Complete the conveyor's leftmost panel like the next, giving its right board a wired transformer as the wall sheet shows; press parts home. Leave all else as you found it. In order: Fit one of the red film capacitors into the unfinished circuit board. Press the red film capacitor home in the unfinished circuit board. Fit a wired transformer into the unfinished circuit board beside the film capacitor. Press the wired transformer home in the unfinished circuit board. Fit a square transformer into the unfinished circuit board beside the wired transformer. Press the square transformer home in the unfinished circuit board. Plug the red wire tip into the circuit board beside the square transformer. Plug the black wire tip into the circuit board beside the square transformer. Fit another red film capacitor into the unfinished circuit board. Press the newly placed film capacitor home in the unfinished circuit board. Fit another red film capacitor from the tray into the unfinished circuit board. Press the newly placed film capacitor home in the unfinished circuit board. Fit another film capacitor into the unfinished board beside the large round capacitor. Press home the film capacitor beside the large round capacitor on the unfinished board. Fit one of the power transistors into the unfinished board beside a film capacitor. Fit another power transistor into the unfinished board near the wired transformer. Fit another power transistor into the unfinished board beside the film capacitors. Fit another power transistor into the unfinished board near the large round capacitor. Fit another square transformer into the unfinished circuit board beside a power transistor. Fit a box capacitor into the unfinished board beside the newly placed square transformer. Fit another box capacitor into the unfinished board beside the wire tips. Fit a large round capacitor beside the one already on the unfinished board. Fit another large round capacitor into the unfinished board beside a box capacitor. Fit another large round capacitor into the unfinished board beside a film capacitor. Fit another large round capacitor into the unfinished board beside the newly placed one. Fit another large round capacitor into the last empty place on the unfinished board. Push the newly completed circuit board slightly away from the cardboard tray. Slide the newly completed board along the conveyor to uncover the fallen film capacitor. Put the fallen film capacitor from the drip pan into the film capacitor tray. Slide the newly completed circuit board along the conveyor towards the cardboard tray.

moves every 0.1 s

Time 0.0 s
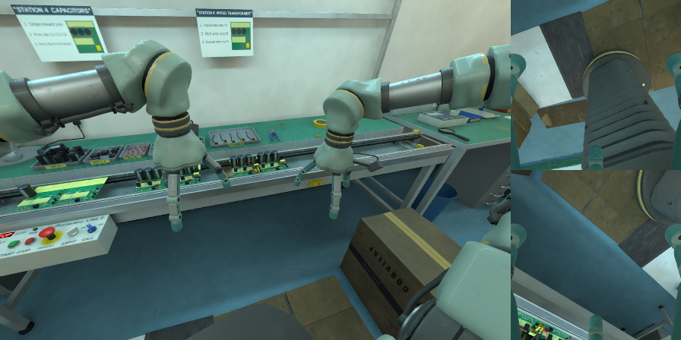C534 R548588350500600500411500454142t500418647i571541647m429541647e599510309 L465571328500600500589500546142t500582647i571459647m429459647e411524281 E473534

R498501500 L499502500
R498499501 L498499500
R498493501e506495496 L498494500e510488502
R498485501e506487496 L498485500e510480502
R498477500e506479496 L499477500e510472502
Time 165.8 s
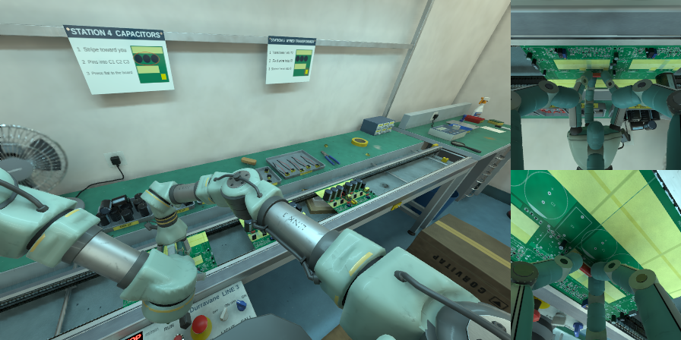C533 R443652342511598484574503568008t500476646i503501644m492505647e506573333 L452633320472579555441531425036t500526633i522487633m478487633e424540290 E473534

hold
hold
R505501499501500500500
hold
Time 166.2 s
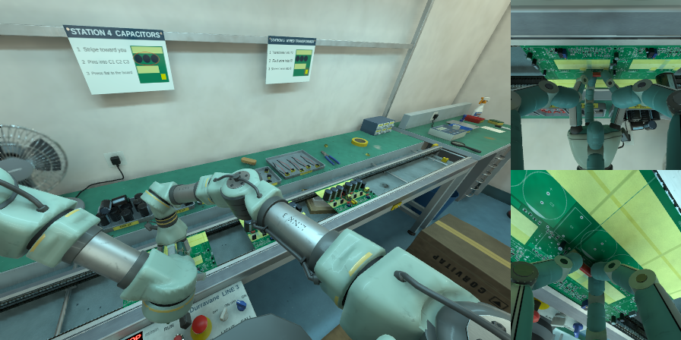C533 R443653342512598484574503568008t500476646i503501644m492505647e506573333 L452633320472579555441531425036t500526633i522487633m478487633e424540290 E473534

hold
R506502498
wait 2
R505501498
R505501498500499500500
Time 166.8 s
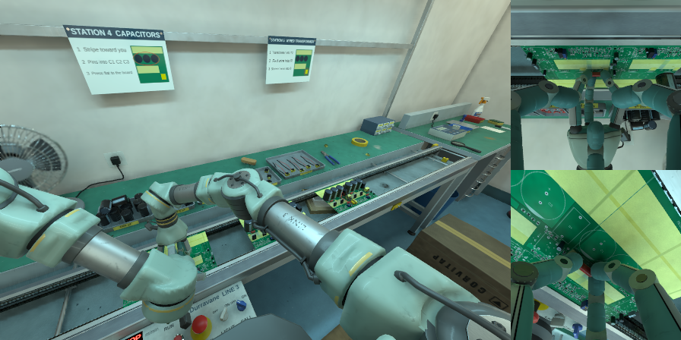C533 R443653342511598484574502568008t500476646i503501644m492505647e507573334 L452633320472579555441531425036t500526633i522487633m478487633e424540290 E473534

R505501498499498500500
R505501497499498500500
hold
R505501498499499500500
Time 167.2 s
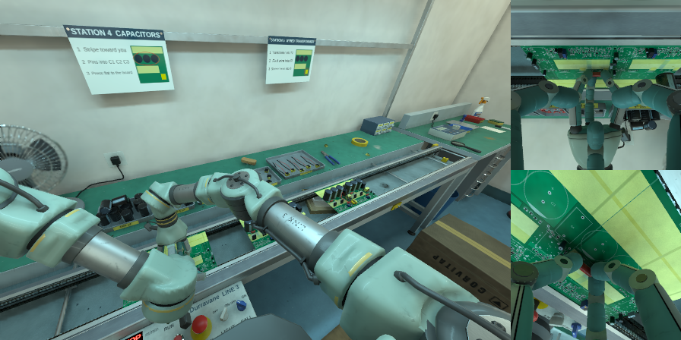C533 R443653342512598484572503569008t500476646i503501644m492505647e506573333 L452633320472579555441531425036t500526633i522487633m478487633e424540290 E473534

hold
R506501498500500500500
hold
hold
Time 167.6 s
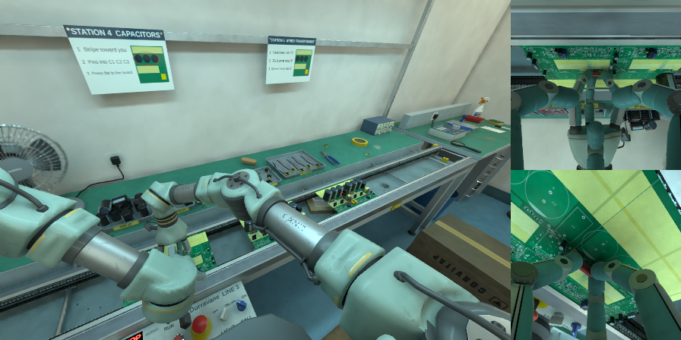C533 R443653342511598483572504569008t500476646i503501644m492505647e506573333 L452633320472579555441531425036t500526633i522487633m478487633e424540290 E473534

hold
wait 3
R505502498500501499500
hold
R505502498500501500500
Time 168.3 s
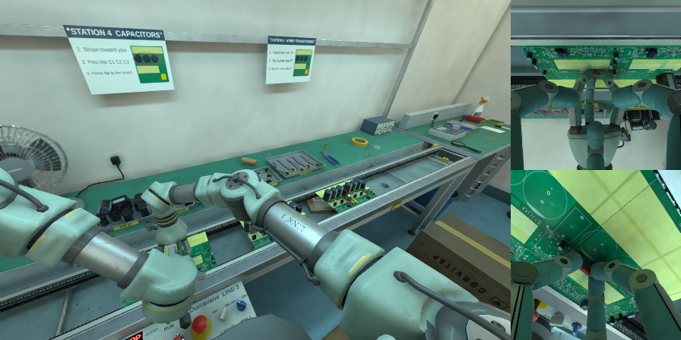C533 R443653342512598483573503569008t500476646i503501644m492505647e506573333 L452633320472579555441531425036t500526633i522487633m478487633e424540290 E473534

hold
hold
hold
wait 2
R506500498
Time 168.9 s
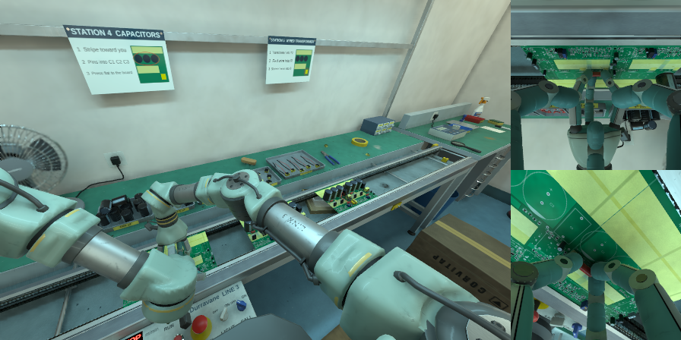C533 R442653342511598483573504568008t500476646i503501644m492505647e506573333 L452633320472579555441531425036t500526633i522487633m478487633e424540290 E473534

hold
hold
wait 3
R505502498
hold
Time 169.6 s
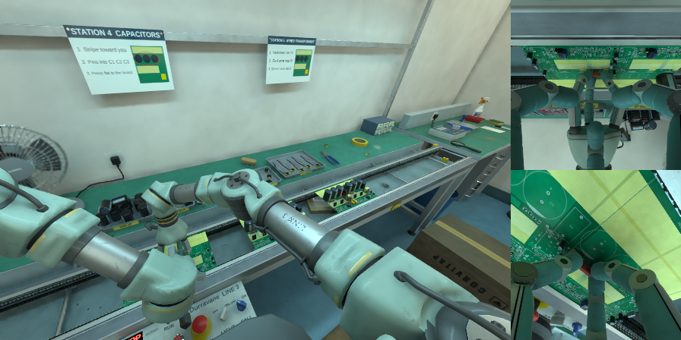C533 R443653343511598483573503568008t500476646i503501644m492505647e506573333 L452633320472579555441531425036t500526633i522487633m478487633e424540290 E473534

R505502497
hold
hold
R506502498
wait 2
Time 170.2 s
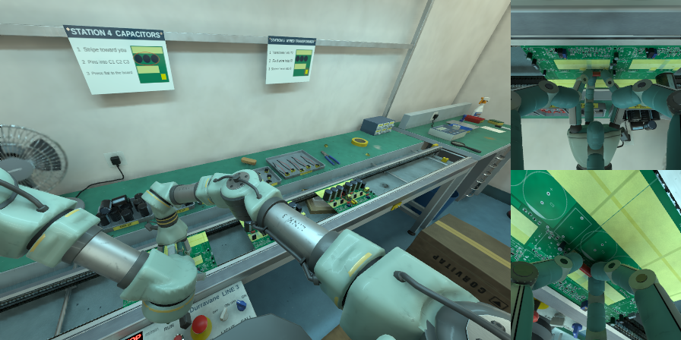C533 R443653342511598483573504568008t500476646i503501644m492505647e506573333 L452633320472579555441531425036t500526633i522487633m478487633e424540290 E473534

R506501498
hold
hold
R505501497
hold
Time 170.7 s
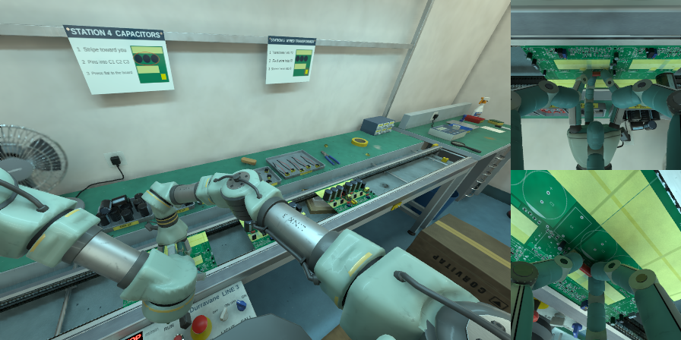C533 R443653342511598483573503568008t500476646i503501644m492505647e506573333 L452633320472579555441531425036t500526633i522487633m478487633e424540290 E473534

R505501498
R506501499
hold
hold
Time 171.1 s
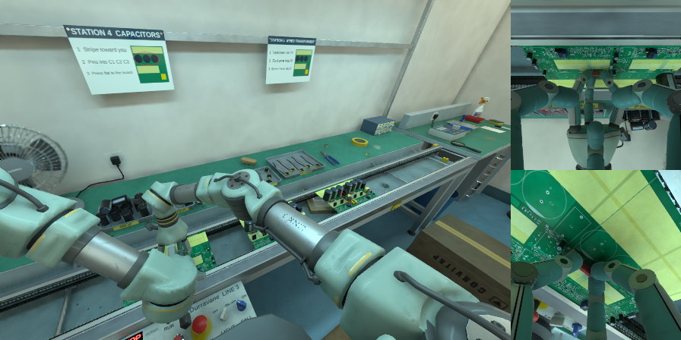C533 R443653342511598483573503568008t500476646i503501644m492505647e506573333 L452633320472579555441531425036t500526633i522487633m478487633e424540290 E473534

R505501497
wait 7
R505502498
hold
hold
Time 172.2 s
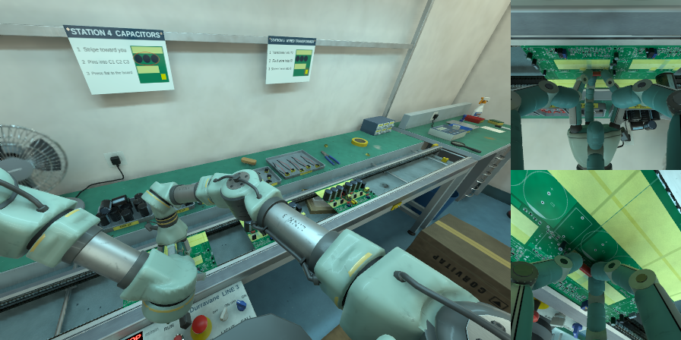C533 R443653342511598483573503568008t500476646i503501644m492505647e506573333 L452633320472579555441531425036t500526633i522487633m478487633e424540290 E473534

R506500498
R506498498
hold
R505499499
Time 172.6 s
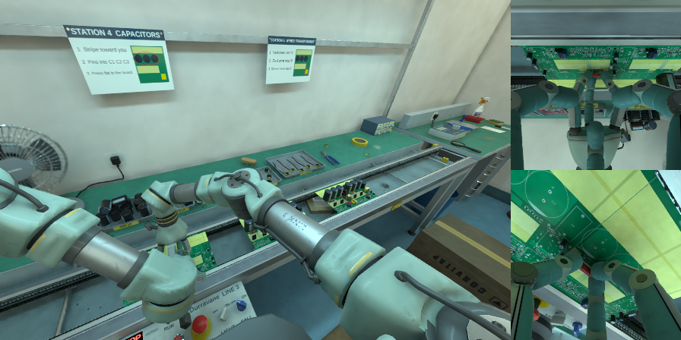C533 R443652342511598483573503568008t500476646i503501644m492505647e507573334 L452633320472579555441531425036t500526633i522487633m478487633e424540290 E473534

hold
hold
hold
R506501497500502499500
R506502498500503498500
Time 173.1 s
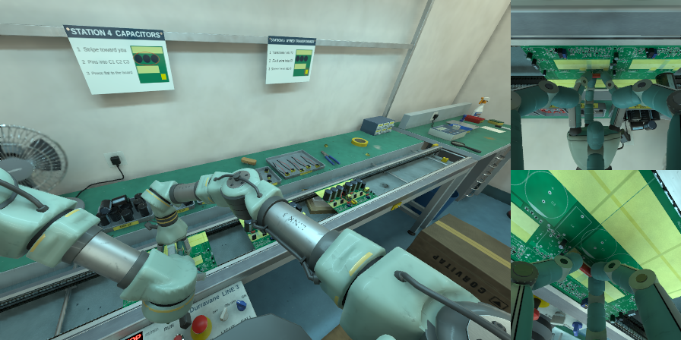C533 R443652342511598483573503568008t500476646i503501644m492505647e506573333 L452633320472579555441531425036t500526633i522487633m478487633e424540290 E473534

hold
R505503498
hold
R506503497
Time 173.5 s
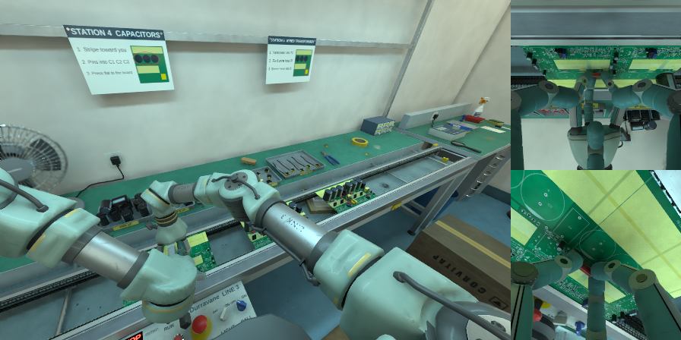C533 R443653343512598482575502566008t500476646i503501644m492505647e505573333 L452633320472579555441531425036t500526633i522487633m478487633e424540290 E473534

R506503497
R506504497
hold
R506503498t500504499i497499498m505493496
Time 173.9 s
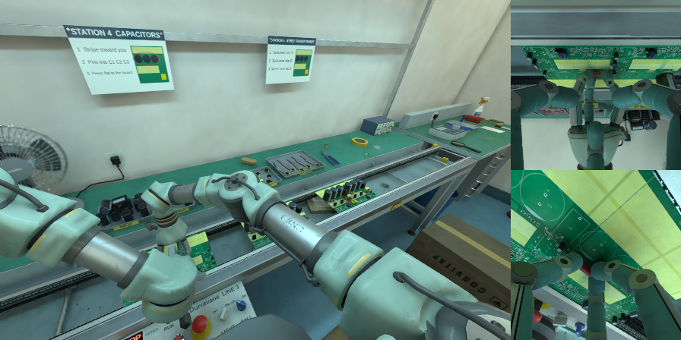C533 R443653342512598482575503566008t500476646i503501644m492505647e505574333 L452633320472579555441531425036t500526633i522487633m478487633e424540291 E473534

R506504498i496499498m506492495
Rt500505499i495498497m506491495
hold
hold
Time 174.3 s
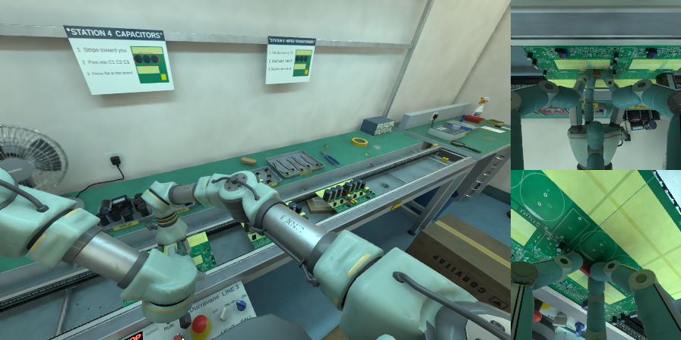C533 R442653343512598482575503566008t500476646i502501643m492505647e505574333 L452633320472579555441531425036t500526633i522487633m478487633e424540291 E473534

R506501498499499501500
R506499498498499501500t500506498
R506499498498499501500
Rt500505498i499501499m504494496
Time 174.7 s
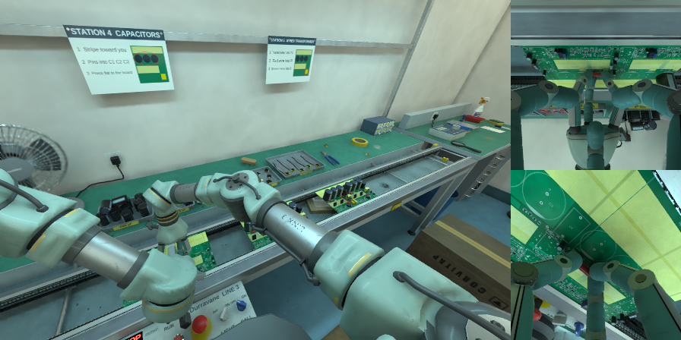C533 R443653342511597480574505567008t500475647i502500643m492504647e506574333 L452633320472579555441531425036t500526633i522487633m478487633e424540290 E473534

R506501497m504494497
R506502497
R506503498m505494497
R506504498
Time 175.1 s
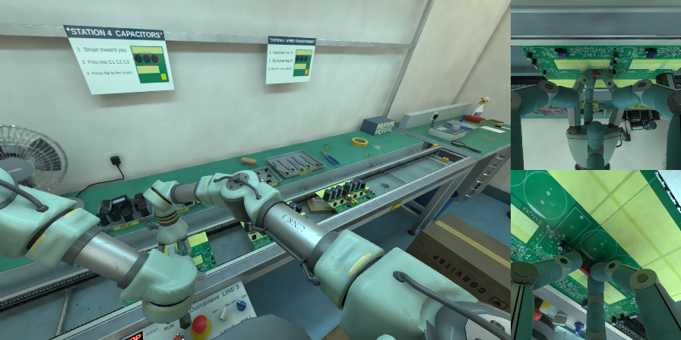C533 R443653342511597480574505567009t500475647i503501643m492505647e506574333 L452633320472579555441531425036t500526633i522487633m478487633e424540290 E473534

hold
R506503497
R506504497t500506498i498499499m505494496
Ri497498499m506493496
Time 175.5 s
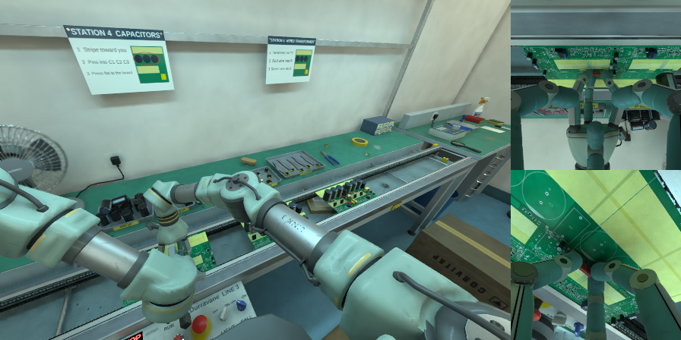C533 R443653343511597480574505567008t500475647i503501643m492505647e506574333 L452633320472579555441531425036t500526633i522487633m478487633e424540291 E473534

Ri496498498m507492495
hold
hold
R506501498499499500500
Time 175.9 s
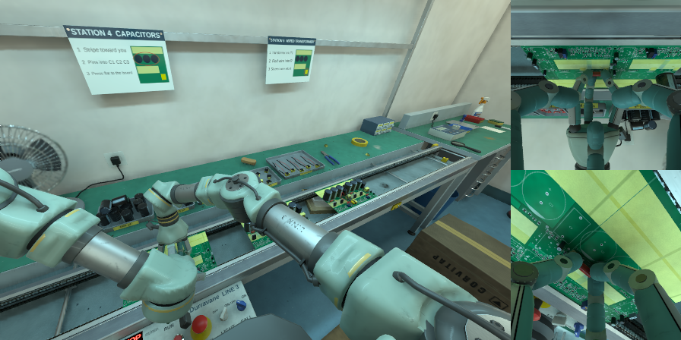C533 R443653343511597480574506567008t500475647i502501643m492505647e506574333 L452633320472579555441531425036t500526633i522487633m478487633e424540291 E473534

R506499498
R506499498499499500500
Rt500505498i499500500m504494497
R506501497
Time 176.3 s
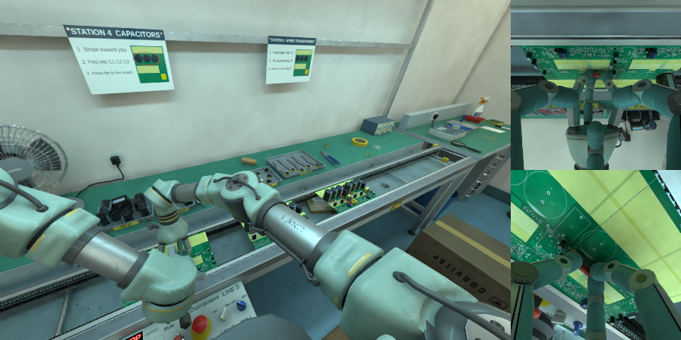C533 R443653343511597479573507568008t500475647i502501644m492504647e506574333 L452633320472579555441531425036t500526633i522487633m478487633e424540290 E473534

R506502497
R506503497
R506503497
R506503497
R506504497
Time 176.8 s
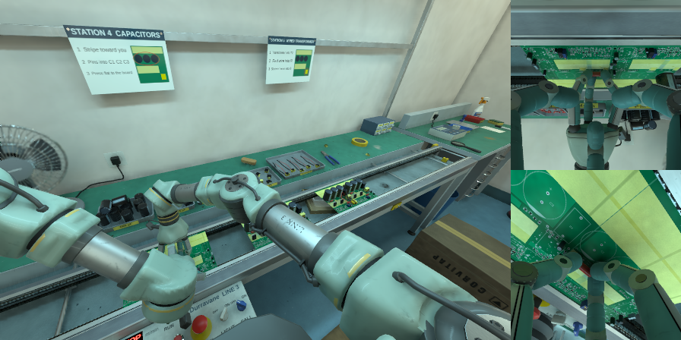C533 R443653343511597479573507568008t500475647i503501644m492505647e505574333 L452633320472579555441531425036t500526633i522487633m478487633e424540290 E473534

hold
Rt500507498i498499498m506494496
Ri497498498m506493496
hold
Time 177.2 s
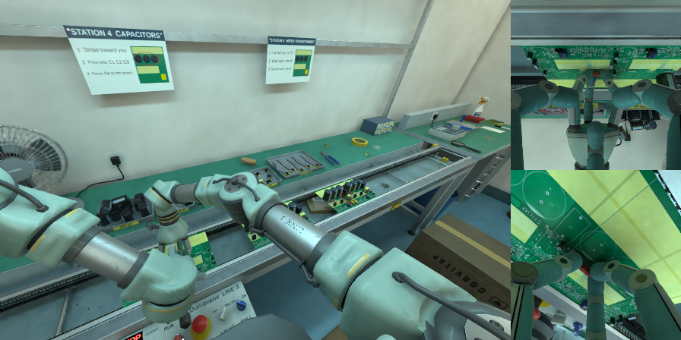C533 R442653343511597479573506568008t500475647i502501643m492504647e505575332 L452633320472579555441531425036t500526633i522487633m478487633e424540291 E473534

hold
R506501497499499501500
R506499497
R506499497499499501500
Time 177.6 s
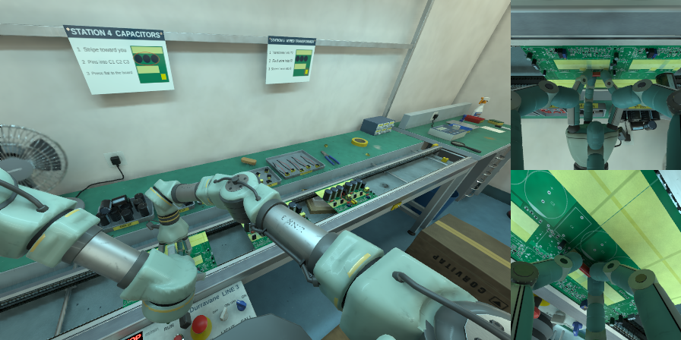C533 R443653343510597478573508568008t500475647i502500643m492504647e506575333 L452633320472579555441531425036t500526633i522487633m478487633e424540290 E473534

Rt500505498i500500499m505495497
R506501497
R506502498t500506498
R506503498i499499500
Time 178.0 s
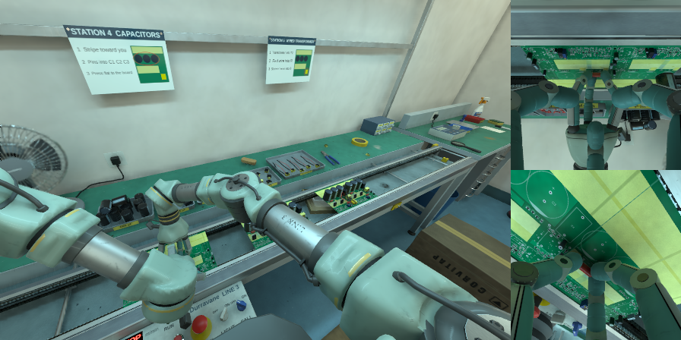C533 R443653343510597478572508569008t500476647i503501643m493505647e506574333 L452633320472579555441531425036t500526633i522487633m478487633e424540290 E473534

R506503497
R506503497
R506504497i498499499m504493497
Rt500507497i497498498m505493496
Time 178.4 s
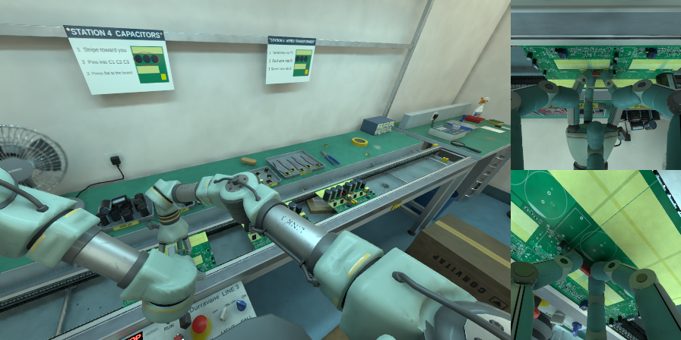C533 R442653343510597478572508569008t500476647i503501644m493505647e505575333 L452633320472579555441531425036t500526633i522487633m478487633e424540291 E473534

Ri496498497m506492495
Ri496498498m506492496
hold
hold
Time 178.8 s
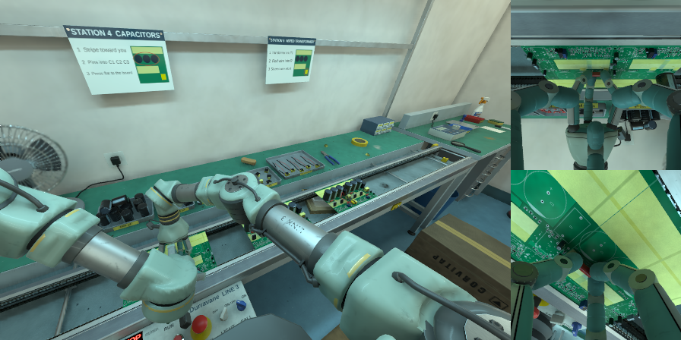C533 R442653343510597478572508569008t500476646i502500643m492505646e505575333 L452633320472579555441531425036t500526633i522487633m478487633e424540291 E473534

R506501496500500501500
R506499496
hold
Rt500504499i499500500m504494497
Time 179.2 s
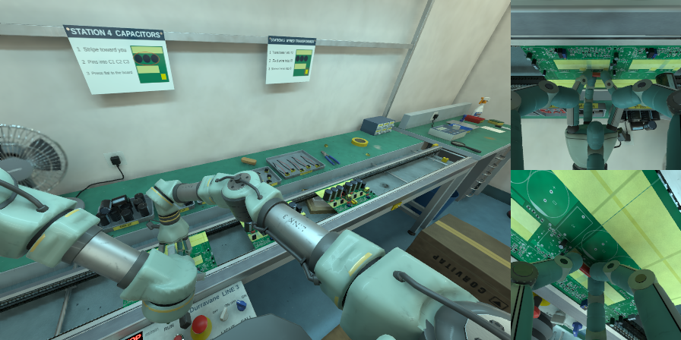C533 R443653342509597478572509569008t500476646i502500644m492505647e507574333 L452633320472579555441531425036t500526633i522487633m478487633e424540290 E473534

R505501498
R505502497t500505499
R505503497t500506498i499500499
R506503497
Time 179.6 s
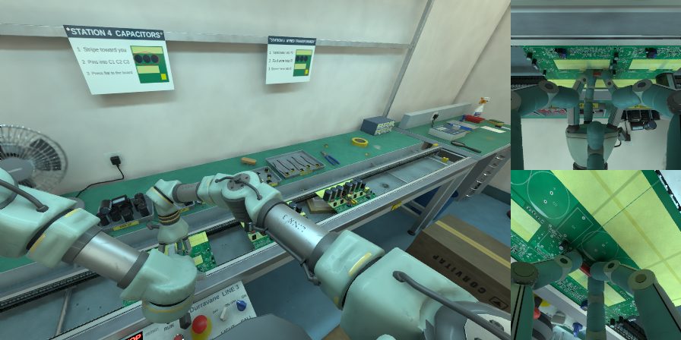C533 R442653342509597478572509568008t500475647i503501644m492505647e506574333 L452633320472579555441531425036t500526633i522487633m478487633e424540290 E473534

R506504498
hold
Rt500507497i498499498m505494496
Ri497498498m506494496
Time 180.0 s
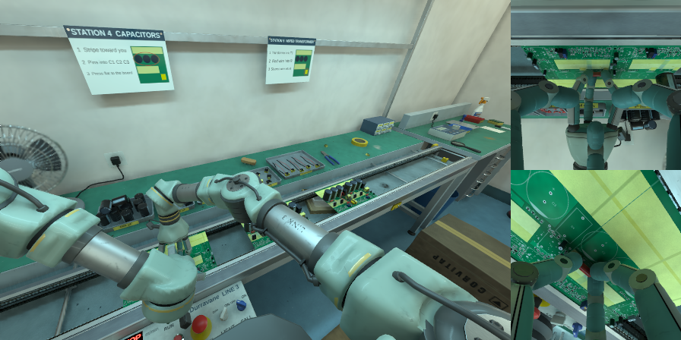C533 R442653343509597478572509568008t500476647i502501643m492504647e506575333 L452633320472579555441531425036t500526633i522487633m478487633e424540291 E473534

Rm507493496
hold
hold
R506501497499499500500
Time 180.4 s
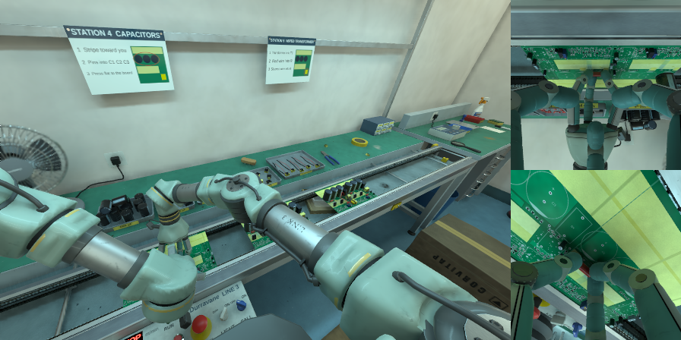C533 R442653343509597478572509568008t500475646i502500643m492504647e506575333 L452633320472579555441531425036t500526633i522487633m478487633e424540291 E473534

R506499498
hold
R506500497t500505498i500501500m504495497
hold
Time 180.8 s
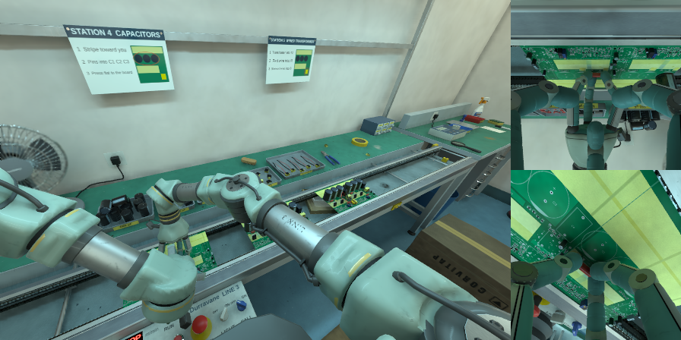C533 R443653343509597477572510569008t500475646i503501643m493505647e506575333 L452633320472579555441531425036t500526633i522487633m478487633e424540290 E473534

R506502497t500506498
R506503497i499500500
R506504497
hold
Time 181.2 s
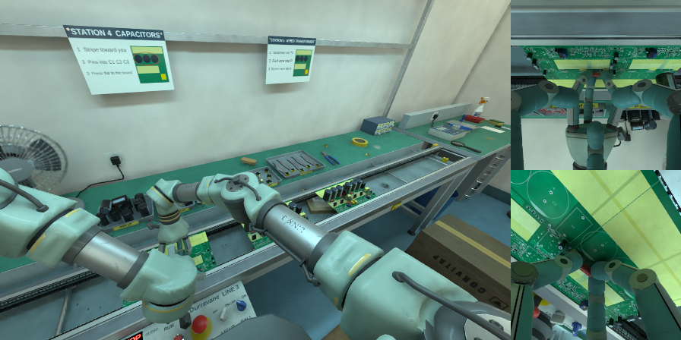C533 R442653343509597477572510569008t500476646i503501644m493505647e506575333 L452633320472579555441531425036t500526633i522487633m478487633e424540290 E473534

R506504497i497499499m504493497
Rt500507498i497498498m505493496
Ri496498498m506492496
hold
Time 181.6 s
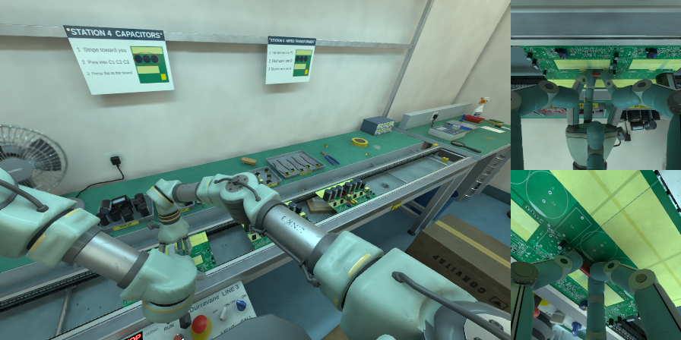C533 R442653343509597477572509569008t500476647i502500643m493505647e505575333 L452633320472579555441531425036t500526633i522487633m478487633e424540291 E473534

hold
R506502496
R506501496t500505498i498499498m504494497
Rt500502499i499500499m501498499
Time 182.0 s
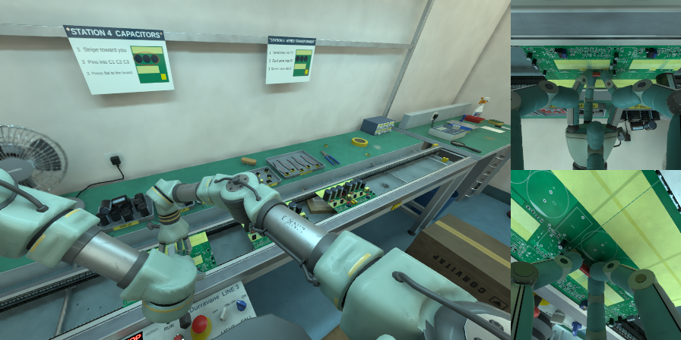C533 R443653343509597477572509569008t500475647i502500643m493505647e506575333 L452633320472579555441531425036t500526633i522487633m478487633e424540290 E473534

Rt500499500i501500500m499500500
R506501497t500498500i502501500m498501500
Rt500497500i503502500m497502500
Rt500496500i504503500m496502500
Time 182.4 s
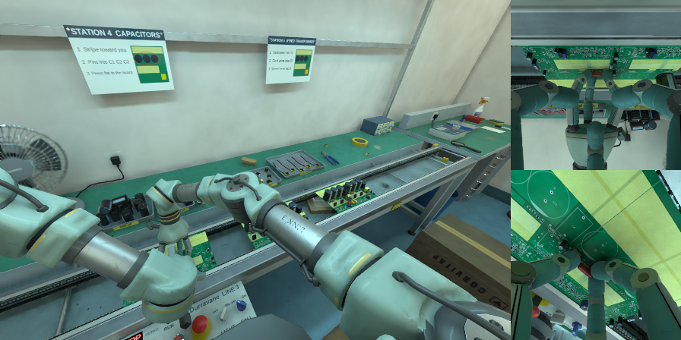C533 R443653343509597477572510569013t500472647i504501643m491506647e506575333 L452633320472579555441531425036t500526633i522487633m478487633e424540290 E473534

Rt500489500i519512503m483509500
Rt500491500i520513503m483509500
Rt500496500i518511503
Rt500502500i516510503
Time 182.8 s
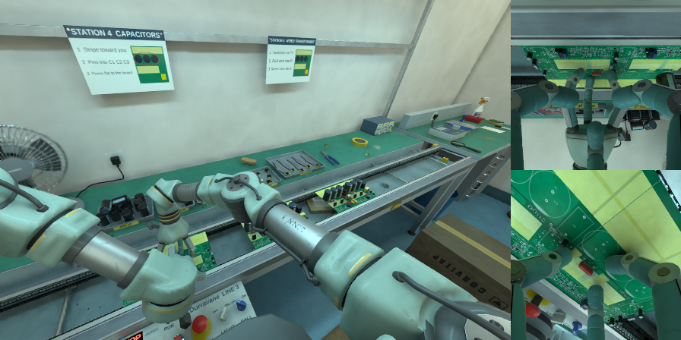C533 R442653343509597477572510569041t500464647i518510644m475514647e506575333 L452633320472579555441531425036t500526633i522487633m478487633e424540291 E473534

Ri515509503
R506500498t500504500i515509503
R506497498i515509504
R506492498i514508504
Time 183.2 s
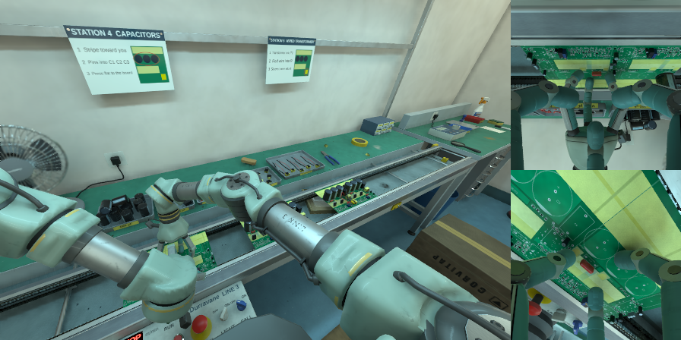C533 R442651343509597477572510569047t500469647i528516646m473515647e506574333 L452633320472579555441531425036t500526633i522487633m478487633e424540291 E473534

R506486498500500500500i511507503
R506478499
R506474498i496497500
R505480498i492495499
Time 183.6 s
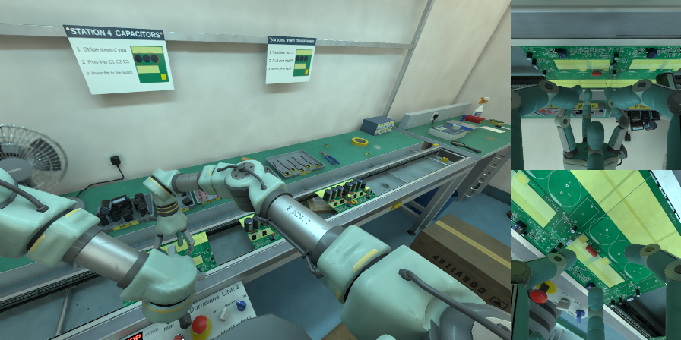C533 R443643343509597477572510569052t500469647i534520648m473515647e508569335 L452633320472579555441531425036t500526633i522487633m478487633e424540290 E473534

hold
Ri495497499
hold
hold
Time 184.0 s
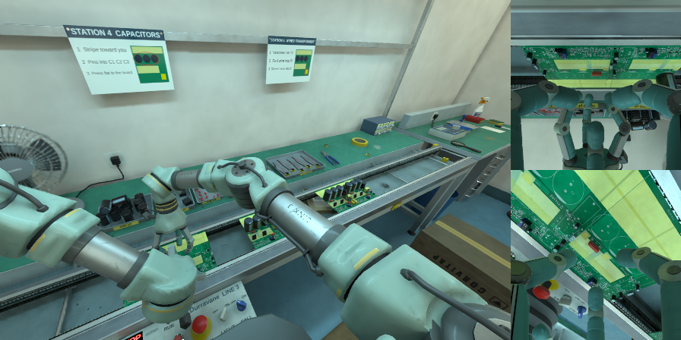C533 R443642343509597477572510569047t500469647i528516647m473515647e509567336 L452633320472579555441531425036t500526633i522487633m478487633e424540290 E473534

R510506498506500502500e487504491
R516510497512500504500
R519513496516500506500
R518514496516501506500
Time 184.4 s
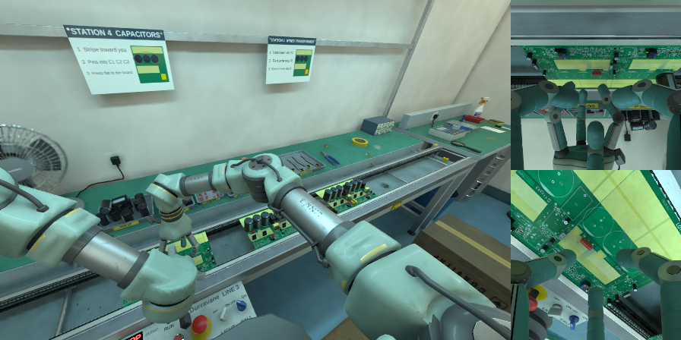C533 R447645342504600491571503570047t500469647i528516647m473515647e517567341 L452633320472579555441531425036t500526633i522487633m478487633e424540290 E473534

R513515496512501505500
R508517497
R504516500502500501500
R501512502
